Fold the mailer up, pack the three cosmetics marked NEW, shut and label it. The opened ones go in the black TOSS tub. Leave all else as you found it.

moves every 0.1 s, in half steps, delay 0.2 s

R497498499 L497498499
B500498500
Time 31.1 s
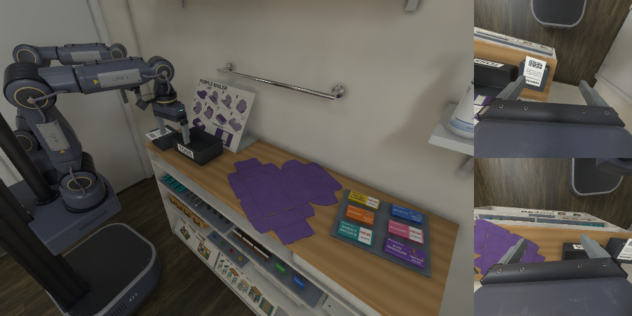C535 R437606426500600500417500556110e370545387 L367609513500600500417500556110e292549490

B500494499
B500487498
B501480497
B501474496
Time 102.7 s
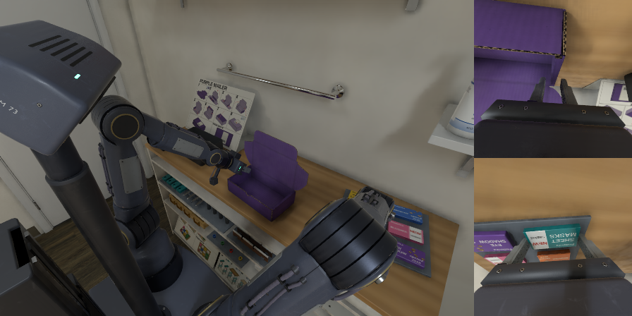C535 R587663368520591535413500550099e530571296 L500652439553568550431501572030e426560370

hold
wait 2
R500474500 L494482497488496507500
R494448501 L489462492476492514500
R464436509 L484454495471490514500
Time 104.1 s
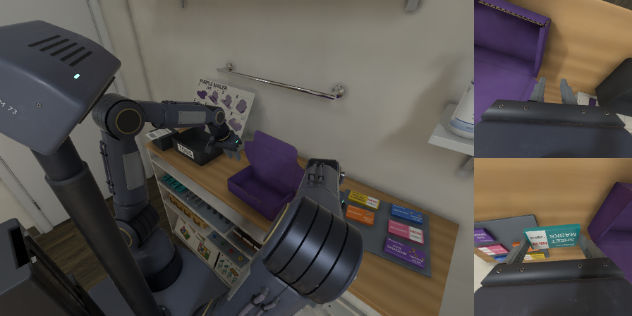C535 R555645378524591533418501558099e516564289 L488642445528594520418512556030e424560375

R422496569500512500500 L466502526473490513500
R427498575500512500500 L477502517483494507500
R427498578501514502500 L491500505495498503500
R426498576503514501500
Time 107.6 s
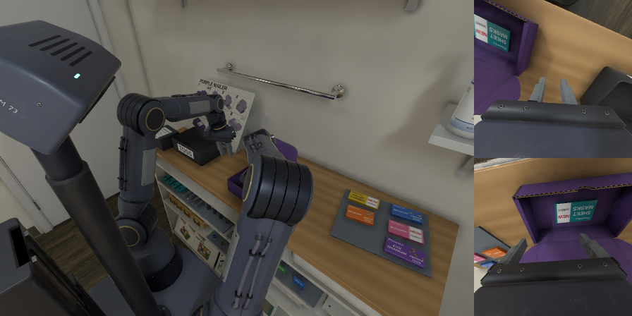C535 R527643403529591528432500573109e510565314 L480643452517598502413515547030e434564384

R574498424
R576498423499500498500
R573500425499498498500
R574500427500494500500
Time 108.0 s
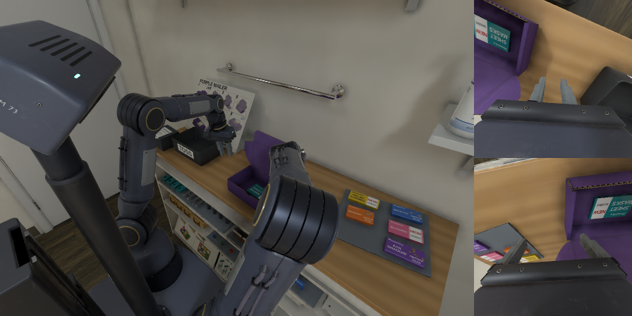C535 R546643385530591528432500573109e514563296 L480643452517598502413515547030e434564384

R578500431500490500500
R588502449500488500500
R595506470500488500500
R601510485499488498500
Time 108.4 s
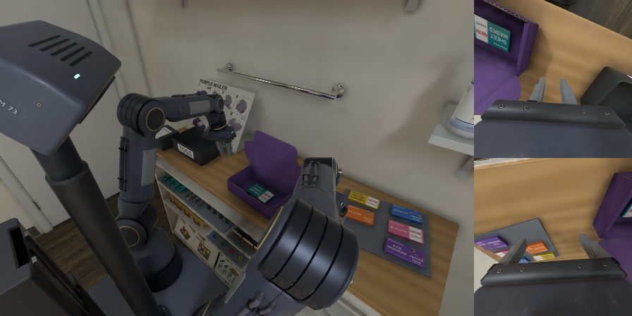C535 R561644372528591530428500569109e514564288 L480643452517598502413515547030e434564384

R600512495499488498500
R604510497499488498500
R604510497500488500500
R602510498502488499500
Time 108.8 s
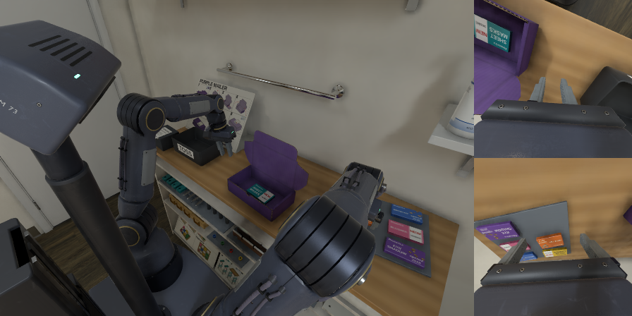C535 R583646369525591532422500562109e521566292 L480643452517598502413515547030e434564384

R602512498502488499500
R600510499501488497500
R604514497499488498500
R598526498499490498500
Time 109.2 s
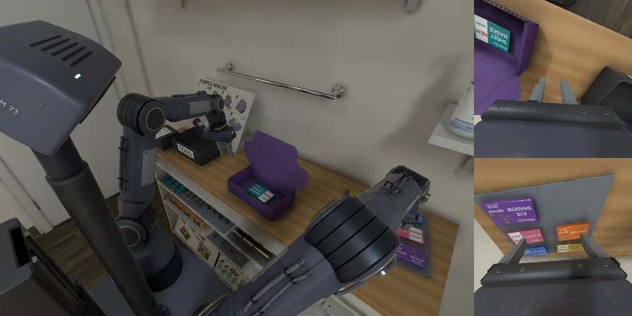C535 R605649369522591534416500555109e533573299 L480643452517598502413515547030e433564384

R584534499
R549522498502498499500
hold
hold
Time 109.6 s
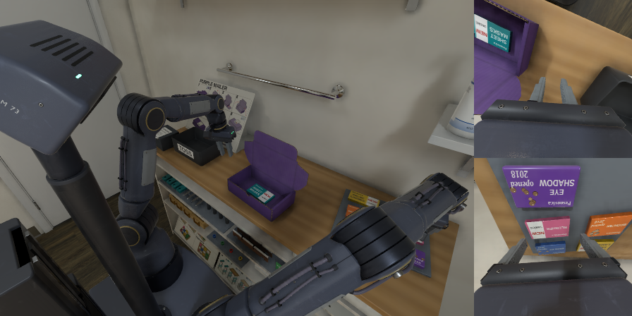C535 R625655369520592535413500550109e547586306 L481643452517598502413514547030e433564384

R497498499
R500502500
R498514501
R498528501
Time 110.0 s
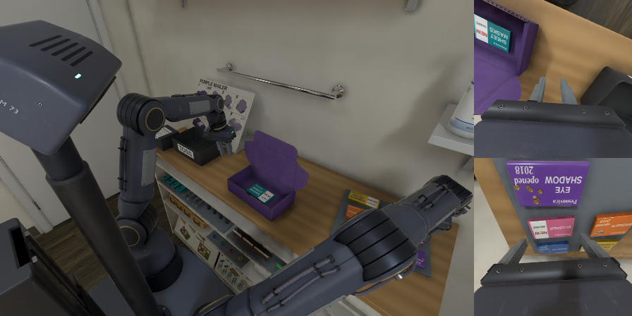C535 R626655369520591536413500549109e549588306 L480643452517598502413515547030e433564384

R498534501
R498532501
R498518501
hold
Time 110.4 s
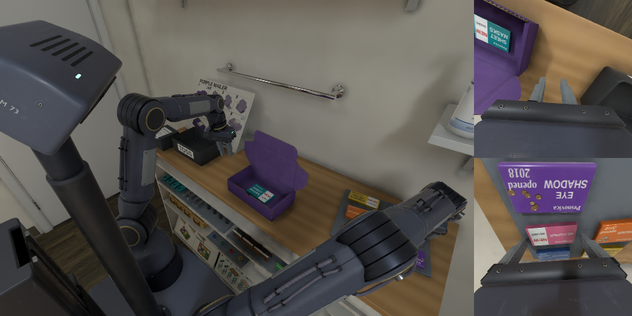C535 R626662369520591536413500549109e550589306 L481643452517598502413514547030e433564384

hold
R499498498500500500460
R499498498500500500460
R497498499500500500460
hold
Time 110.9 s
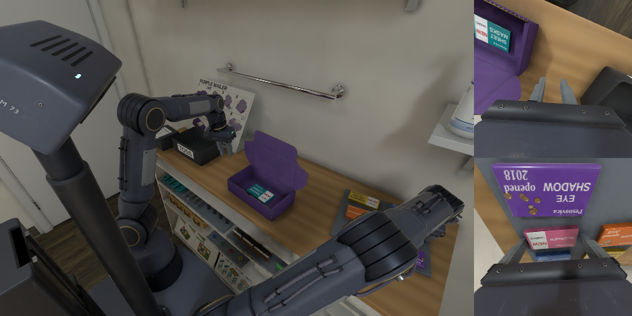C535 R626663369520591536413500549109e550590306 L480643452517598502413515547030e433564384

R498498501500500500460
R500498500500500500490
R499498498500500500490
R497498499500500500490
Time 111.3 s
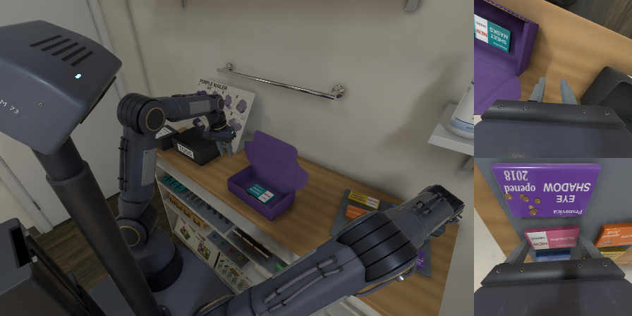C535 R626663369520591536413500549094e550590306 L480643452517598502413515547030e433564384

hold
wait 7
R497472499
R491448500
R461438499
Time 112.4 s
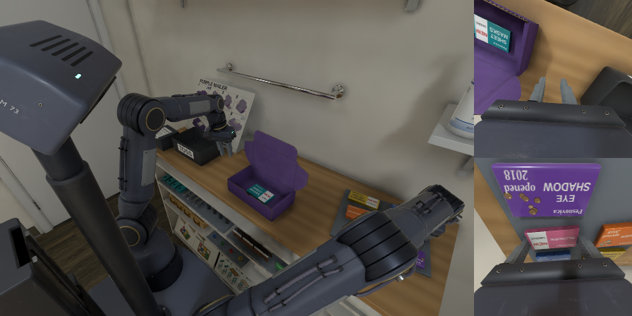C535 R626663369520591536413500549094e550590307 L480643452517598502413514547030e433564384

R427444500
R402458502499504498500
R394476502500506500500
R391484501500508500500
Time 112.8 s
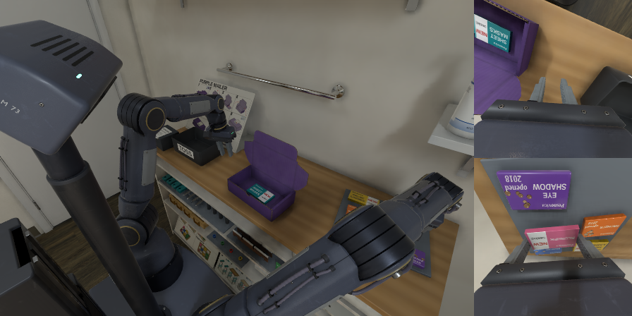C535 R618652369520591536413500549094e543582303 L481643452517598502413514547030e433564384

R393486500500508500500
R391486501501508502500
R391486501499510503500
R392484503498510501500
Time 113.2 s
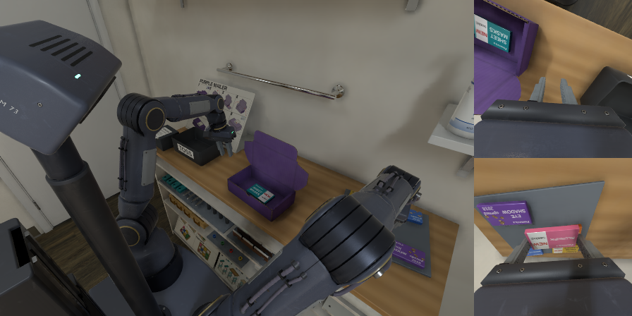C535 R595648370523591535416501554094e529570296 L480643452517598502413514547030e434564384

R395486504500510500500
R394488511500510500500
R399490524499508503500
R404492546499508503500
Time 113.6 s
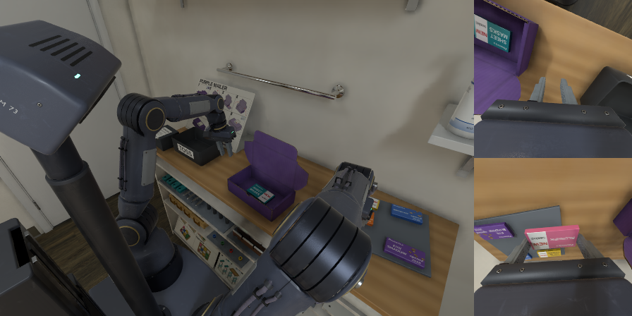C535 R569645371526591533421500561094e516564288 L480643452517598502413515547030e434564384

R418496562500510500500
R419500573500510500500
R422500573500510500500
R423498575502510499500
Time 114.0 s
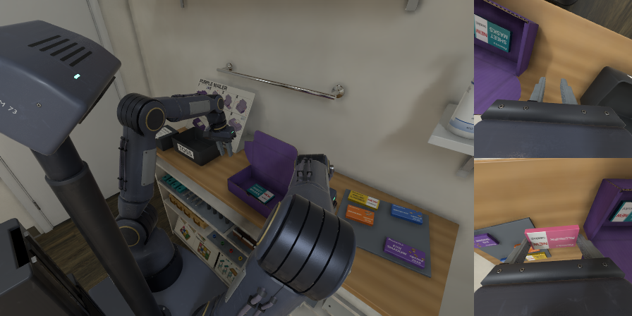C535 R552644380527591531425500566094e514563291 L480643452517598502413514547030e434564384

R420498574503508501500
R420498574501506502500
R421498576500504500500
R422502573
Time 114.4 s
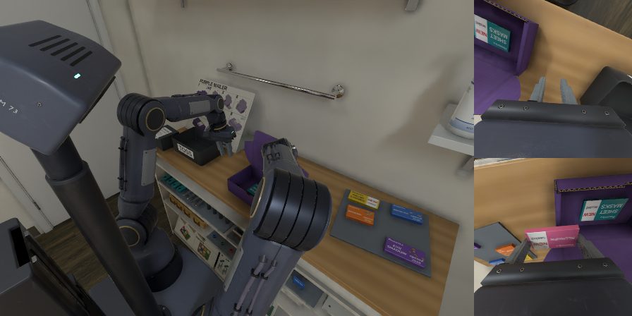C535 R535644396529591529430500571094e512564305 L480643452517598502413515547030e434564384

R426512569
R447546548
R468576529
R487578510
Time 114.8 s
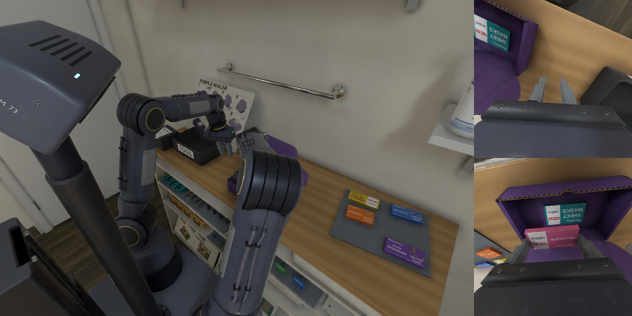C535 R519645412530591528431501573094e506566322 L480643452517598502413515547030e434564384

R498558501503500501510
R501532497
R500508496500500500500
hold
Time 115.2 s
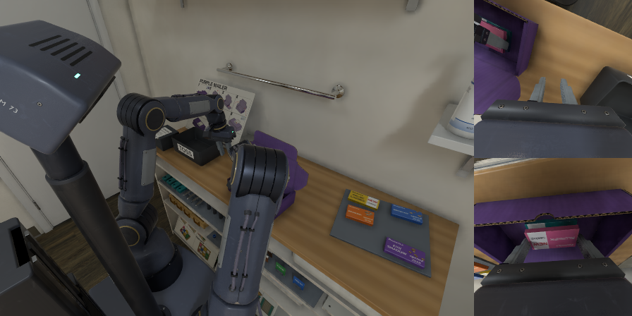C535 R515660416530591528431500573094e504570331 L480643452517598502413515547030e434564384

hold
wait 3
R502498499
hold
hold
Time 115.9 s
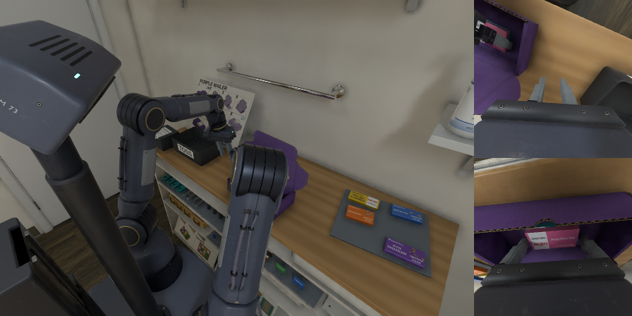C535 R515661416530591528431500573104e504570331 L480643452517598502413515547030e434564384

hold
R501454497
R505412493
R521410472
R543436453
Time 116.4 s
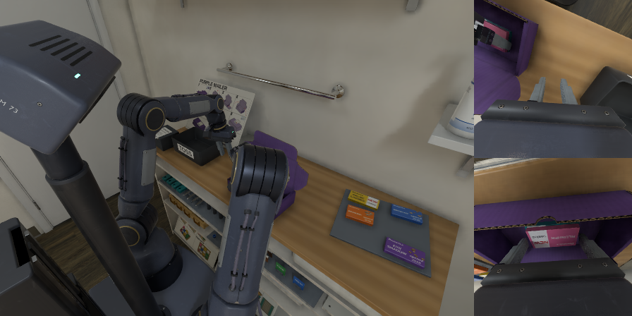C535 R515658416530591528431500573104e504569330 L480643452517598502413515547030e434564384

R563466437
R572488428500500500506
R578498422
R576498423
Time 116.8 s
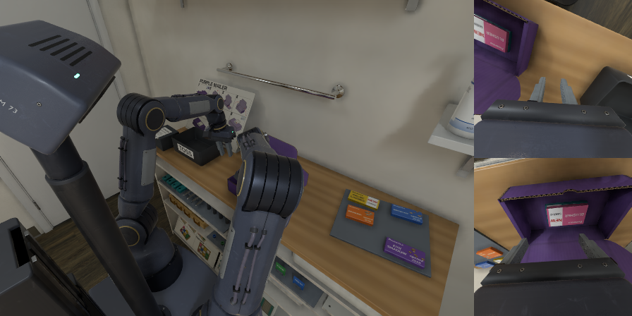C535 R523644407530591528431500572104e508565317 L480643452518598502413515547030e434564384

R574498424
R576500423
R574500427
R576498428500496500500
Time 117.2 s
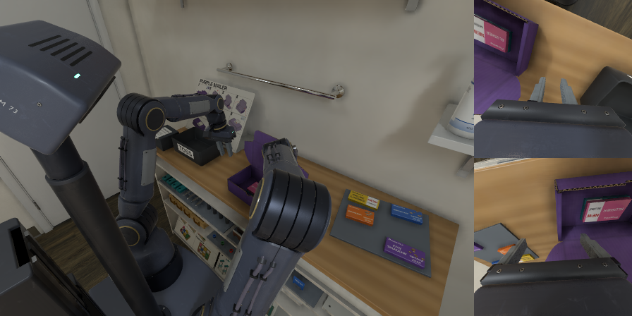C535 R540643391530591529431500572110e512563301 L480643452517598502413515547030e434564384

R581498432500492500500
R585502448500492500500
R586506493499492498500
R587510534499490498500
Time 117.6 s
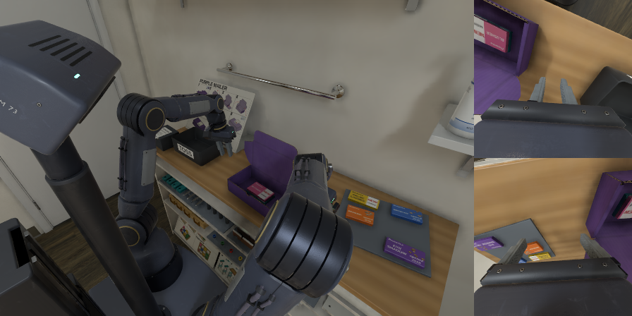C535 R557644376529591530429499570110e514563289 L480643452517598502413515547030e434564384

R585514553499490498500
R583514559500492500500
R581512563500492500500
R583512563502490499500
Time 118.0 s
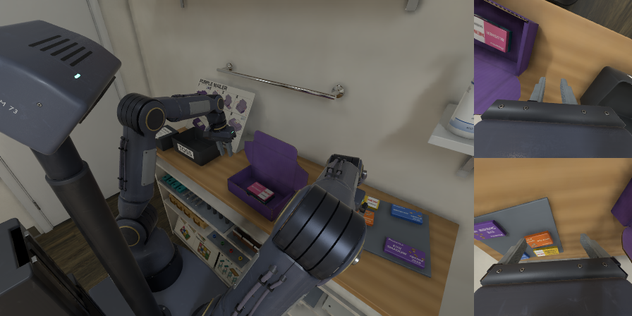C535 R576646380527591531424500565110e522567298 L480643452517598502413515547030e434564384

R582512562501490497500
R583514563501492497500
R578526562502494499500
R569536553500496500500
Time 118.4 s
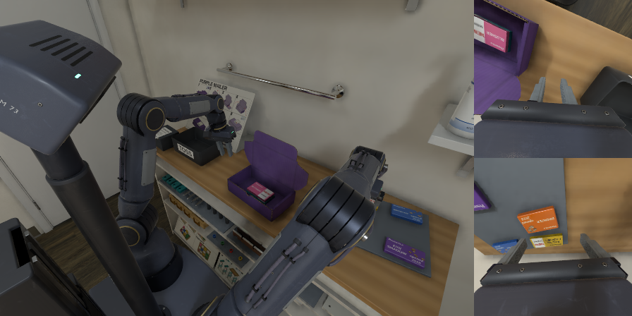C535 R597649395524591533419500559110e537580317 L480643452518598502413515547030e433564384

R542526529
R513508511
hold
R497496499502500499500
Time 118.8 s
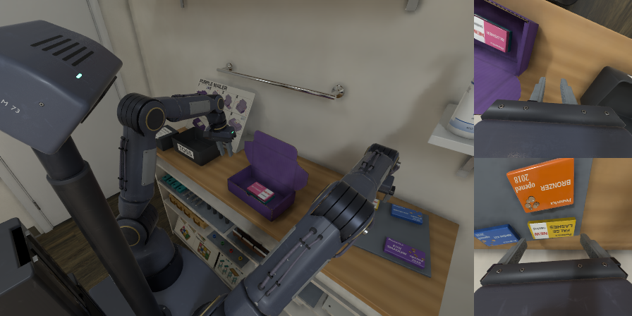C535 R609656404523592533418500557110e544590326 L481643452517598502413514547030e433564384

R497500499
R498514501
R498528501
R497534499
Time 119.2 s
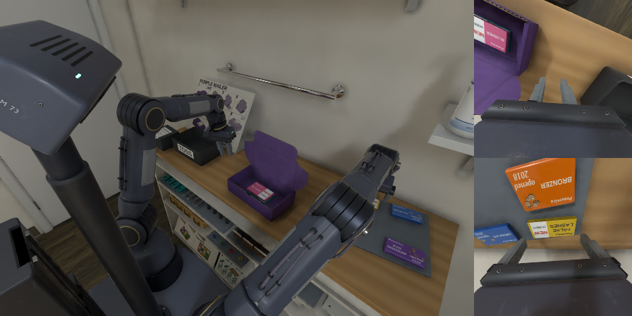C535 R609656404523591534418500557110e544590326 L480643452517598502413515547030e433564384

R497530499
R497520499
hold
hold
